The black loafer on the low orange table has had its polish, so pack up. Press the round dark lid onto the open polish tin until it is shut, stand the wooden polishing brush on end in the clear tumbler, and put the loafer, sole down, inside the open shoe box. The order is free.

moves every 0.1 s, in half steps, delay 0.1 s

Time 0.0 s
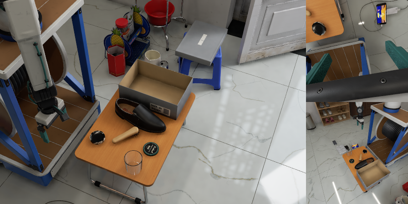C550 R413794461500600500458500409110

hold
R500488500
R500472500
R500444500
R500416500
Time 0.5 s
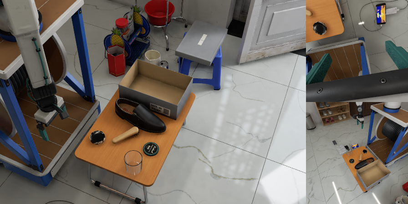C550 R413789461500600500458500409110

R500398500
R500394500
R503404503
R509418505500500500488
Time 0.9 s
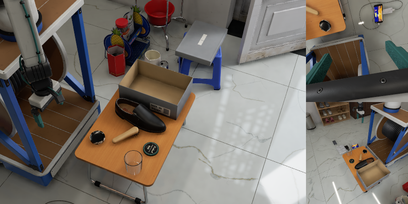C550 R413770461500600500458500409110

R520448506
R533482510
R547520516
R560552521500502500500
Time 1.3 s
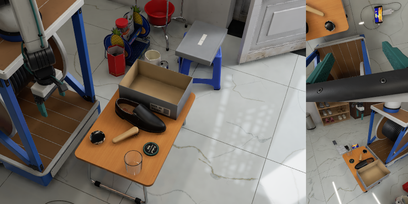C550 R417758462500600500458500409098

R567570523
R568576525502502499500
R570578524
R570578524500502500500
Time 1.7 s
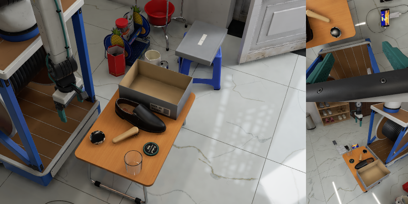C550 R433774468500600500457500410098

R569576522
R569576522499504498500
R570576524
R571576523
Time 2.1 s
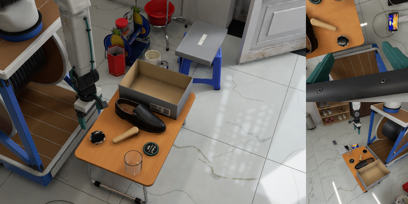C550 R448792473500600500455500411098

R569576522500502500500
R567578523
R568578525499502498500
R570576524
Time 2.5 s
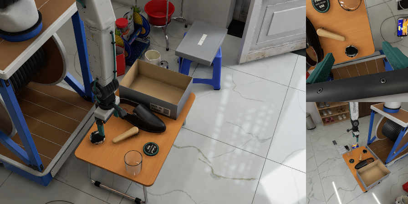C550 R464809478499600500454500411098

R569576522
R569576522500502500500
R570576524
R570576524499502498500
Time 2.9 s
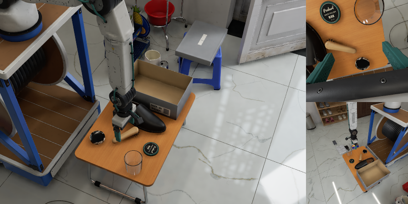C550 R479826483500600500453500412098

R570576524
R570576524500502500500
R565572524500502500500
R559568520
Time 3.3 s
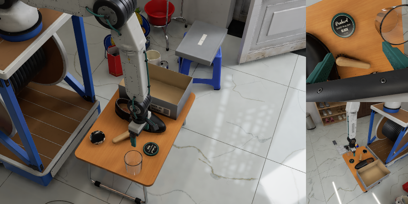C550 R493841488500600500452500412098

R547552516
R531534510499502498500
R518516505
hold
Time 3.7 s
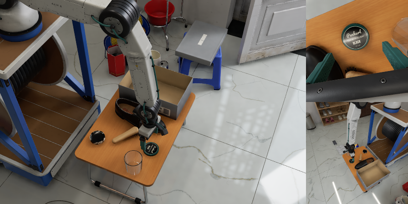C550 R503853491500600500451500413098

R500500500
hold
hold
R502516499
R504542498
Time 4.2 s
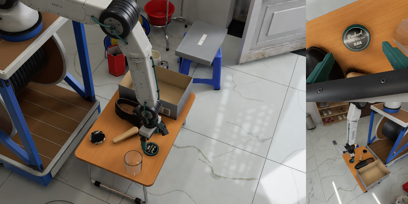C550 R504854491500600500451500413098

R504562498
R504568498
R502554499
R500532500
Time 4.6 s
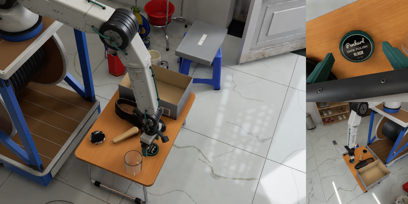C550 R505867491500600500451500413098

R500514500
hold
hold
R502498499500500500460
R502500499500500500460
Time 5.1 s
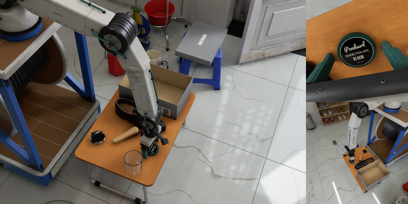C550 R505870491500600500450500413098

R500500500500500500460
hold
R500498500500500500460
R500500500500500500490
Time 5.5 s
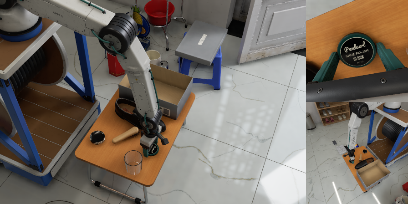C550 R505870491500600500451500413074

R500500500500500500490
R500500500500500500490
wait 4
R494470501
R482442504499500498500
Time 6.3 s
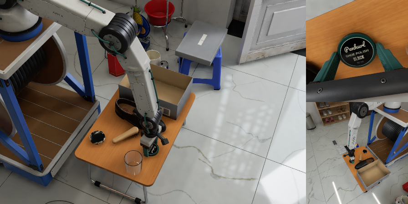C550 R505870491500600500451500413074

R460436509498500496500
R437446515498500495500
R424454516497500493500
R418462517497500493500
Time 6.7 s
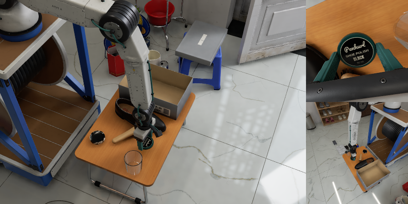C550 R496858493503600499451500413074

R416474518498500495500
R415482520498500495500
R410490520497500493500
R408496519497500493500
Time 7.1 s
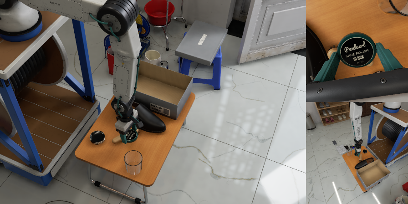C550 R478851497509600497451501413074

R406500520497500493500
R407500522497500493500
R409500521495500494500
R412500519495500494500
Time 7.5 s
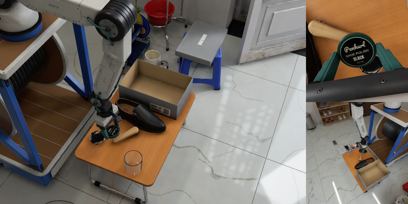C550 R460851501514599494451502413074

R430500516496500495500
R454500510498500496500
R476500504499500498500
hold
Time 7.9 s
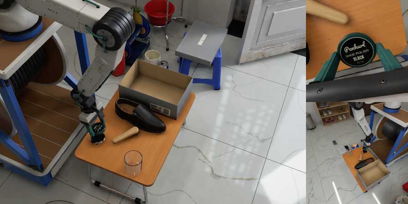C550 R442851505518598491451501413074

hold
hold
R496520502
R495538502
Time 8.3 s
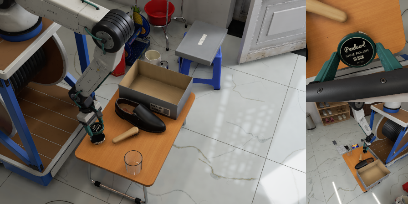C550 R441851505519598491451501413074

R493550503
R491554504
R495544502
R500528500
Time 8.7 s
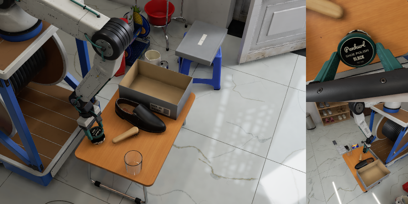C550 R440861506519598491451501413074

R504514498
R505506496
R506502495
R507502497
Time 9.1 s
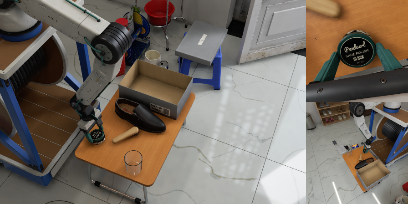C550 R440865506519598491451501413074

R505502498501500502500
R502502499
R502504499502500504500
R502504499502500505500
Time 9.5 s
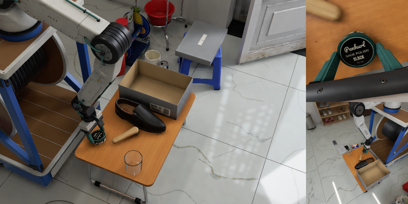C550 R441866505518598491451501413074

R502502499503500507500
R502502499504500509500
R504502498504500509500
R504504498504500509500
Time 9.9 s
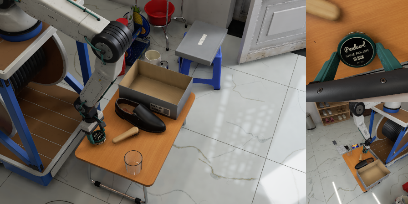C550 R441866505512599494451501413074

R502504499504500509500
R502504499504500509500
R502504499507500510500
R502506499507500510500
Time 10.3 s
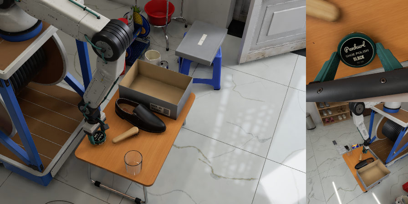C550 R442867505505600497451500413074

R500510500
R500514500
R500518500
R500518500
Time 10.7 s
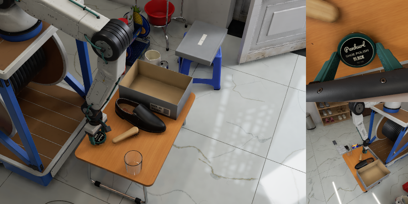C550 R442868505500600500451500413074

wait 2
R500514500
R500506500
R500494500
R500482500
R500480500
R500484500
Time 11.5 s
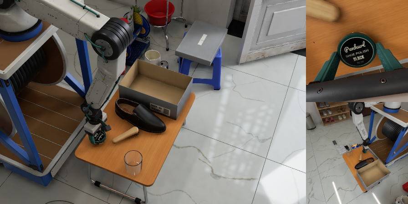C550 R442866505500600500451500413074

hold
hold
hold
R500506500
R500514500
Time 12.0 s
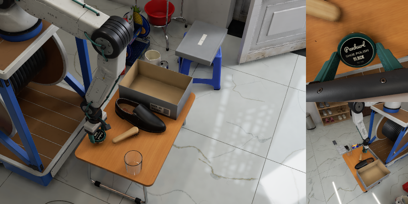C550 R442864505500600500451500413074

R500516500
R500514500500500500521
R500510500
hold
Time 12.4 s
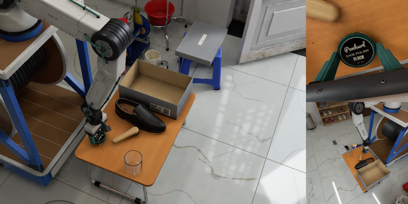C550 R442867505500600500451500413074

hold
hold
hold
hold
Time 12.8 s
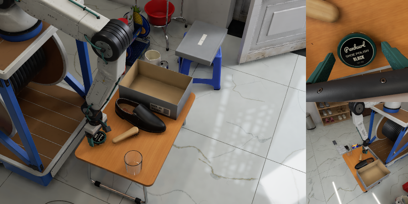C550 R442868505500600500451500413095

hold
R500476500
R503450503500500500515
R515434509
R528430518
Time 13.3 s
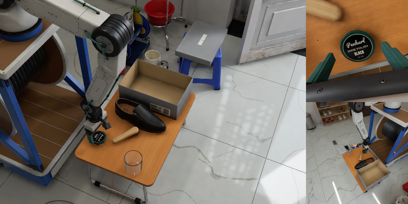C550 R442862505500600500451500413095

R549438531
R564450541
R571454547
R571454547500502500500
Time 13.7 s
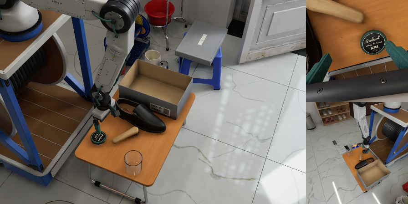C550 R454848512500600500451500413110

R572456549
R574460548
R577468549
R578476548
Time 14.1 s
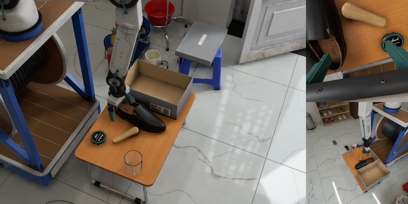C550 R468839522500600500450500413110

R577486549501502502500
R574494548
R556498537
R535500524
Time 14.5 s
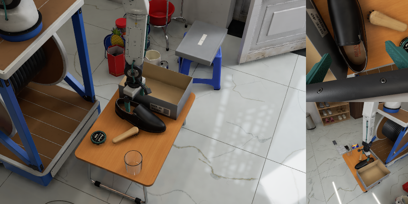C550 R487836534499600500449500414110

R516500511
R505500502
R502500499
R500500500
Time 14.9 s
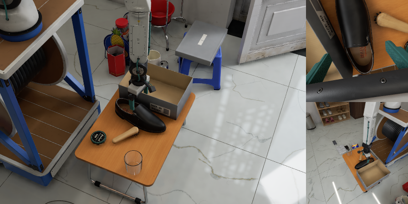C550 R490836536499600500449500414110

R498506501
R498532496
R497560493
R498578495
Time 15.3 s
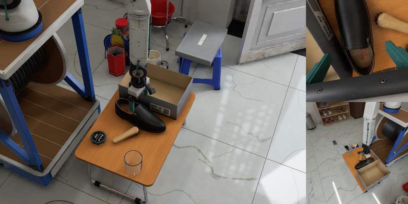C550 R490841535499600500449500414110

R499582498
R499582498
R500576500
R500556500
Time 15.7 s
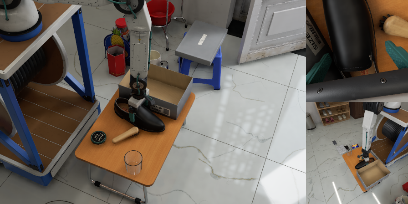C550 R490859534499600500449500414110

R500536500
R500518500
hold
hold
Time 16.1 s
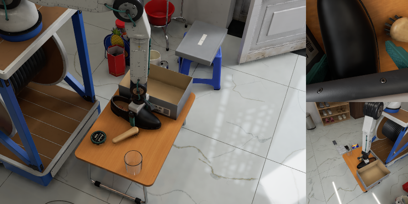C550 R490866535500600500449500414110

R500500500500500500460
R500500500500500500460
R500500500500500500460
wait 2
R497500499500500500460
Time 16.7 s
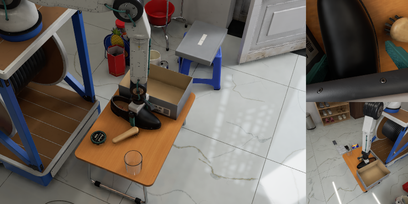C550 R490866535500600500449500414096

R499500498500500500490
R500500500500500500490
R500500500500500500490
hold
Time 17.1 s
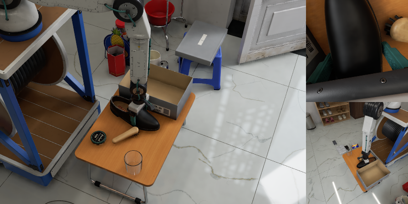C550 R490866535500600500449500414094

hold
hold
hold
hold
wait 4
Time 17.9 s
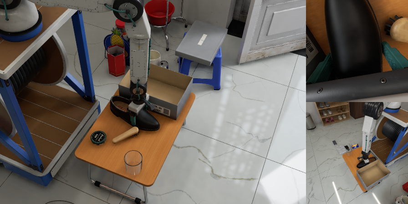C550 R490866535500600500449500414094

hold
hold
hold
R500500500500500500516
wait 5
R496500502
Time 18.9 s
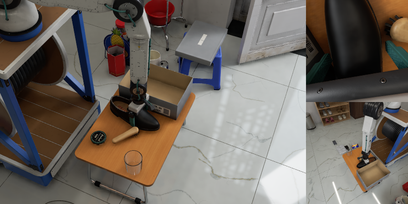C550 R490866535500600500449500414110

R491500504
R484500507
R473500512500502500500
R469500514
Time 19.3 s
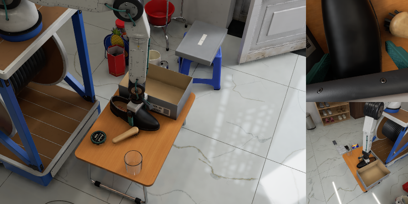C550 R488866535500600500449500414110

R476500511
R485500507
hold
R498500501
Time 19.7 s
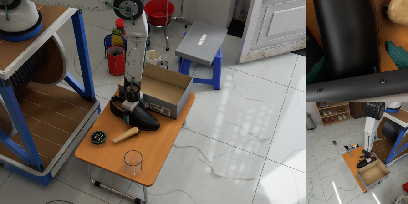C550 R483866538500600500449500414110

R498500501500500500460
R498500501500500500460
R500498500500500500460
hold
R500500500
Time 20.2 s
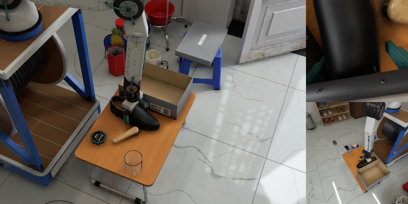C550 R482866538500600500449500414110

R499502498500500500460
R500502500500500500490
R500502500500500500490
R500502500500500500490
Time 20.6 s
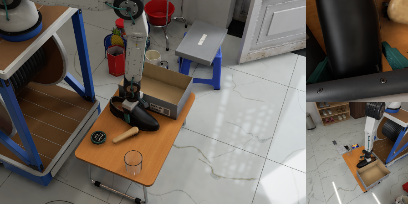C550 R482866538500600500449500414094

hold
hold
hold
R499500498
hold
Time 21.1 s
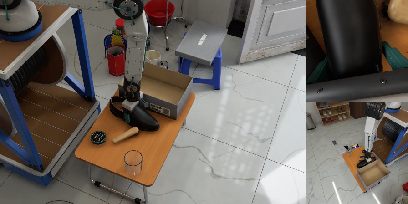C550 R482866538500600500449500414094

hold
R500486500
R500468500
R502440499
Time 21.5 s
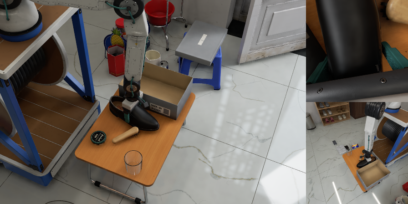C550 R482864538500600500448500414094

R500416500
R501404502
R500404500
R500412500
